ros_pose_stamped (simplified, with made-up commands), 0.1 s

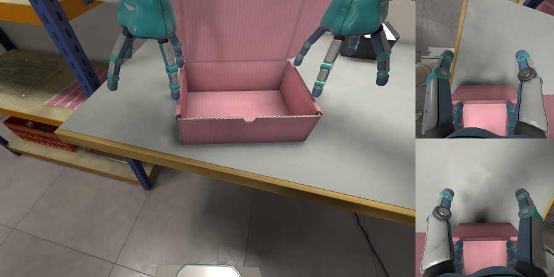R 488 -232 892, 0 -21 -98, -74 66 -14, 126, tips 0 -73 123, 73 0 123, 0 73 123, -72 0 124. L 470 116 891, -1 20 -98, 68 72 14, 126, tips 0 73 123, 73 0 123, 0 -72 123, -72 0 123. Base. Head 1 51. Camera 153 2 1091, 63 2 -78, 2 -100 0
right_pose: {position: {x: 0.4882, y: -0.2315, z: 0.8919}, orientation: {x: 0.402, y: -0.909, z: 0.096, w: 0.042}}
right_gripper: {position: 0.1261}
right_thumb: {thumb_x: 0.0000, thumb_y: -0.0729, thumb_z: 0.1233}
right_index: {index_x: 0.0726, index_y: 0.0000, index_z: 0.1234}
right_middle: {middle_x: 0.0000, middle_y: 0.0725, middle_z: 0.1235}
right_ring: {ring_x: -0.0725, ring_y: 0.0000, ring_z: 0.1235}
left_pose: {position: {x: 0.4702, y: 0.1164, z: 0.8910}, orientation: {x: -0.362, y: -0.927, z: -0.093, w: 0.041}}
left_gripper: {position: 0.1261}
left_thumb: {thumb_x: 0.0000, thumb_y: 0.0730, thumb_z: 0.1233}
left_index: {index_x: 0.0726, index_y: 0.0000, index_z: 0.1233}
left_middle: {middle_x: 0.0000, middle_y: -0.0721, middle_z: 0.1234}
left_ring: {ring_x: -0.0723, ring_y: 0.0000, ring_z: 0.1231}
base: {forward: 0.0000, left: 0.0000, turn_left: 0.000}
head: {pan: 0.024, tilt: 0.889}

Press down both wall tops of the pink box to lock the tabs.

right_pose: {position: {x: 0.4881, y: -0.2312, z: 0.8915}, orientation: {x: 0.402, y: -0.909, z: 0.097, w: 0.042}}
right_thumb: {thumb_x: 0.0000, thumb_y: -0.0731, thumb_z: 0.1230}
right_index: {index_x: 0.0732, index_y: 0.0000, index_z: 0.1228}
right_middle: {middle_x: 0.0000, middle_y: 0.0725, middle_z: 0.1239}
right_ring: {ring_x: -0.0726, ring_y: 0.0000, ring_z: 0.1234}
left_pose: {position: {x: 0.4702, y: 0.1162, z: 0.8908}, orientation: {x: -0.362, y: -0.927, z: -0.093, w: 0.042}}
left_thumb: {thumb_x: 0.0000, thumb_y: 0.0729, thumb_z: 0.1234}
left_index: {index_x: 0.0724, index_y: 0.0000, index_z: 0.1235}
left_middle: {middle_x: 0.0000, middle_y: -0.0718, middle_z: 0.1234}
left_ring: {ring_x: -0.0726, ring_y: 0.0000, ring_z: 0.1236}
base: {forward: 0.0001, left: 0.0000, turn_left: 0.000}
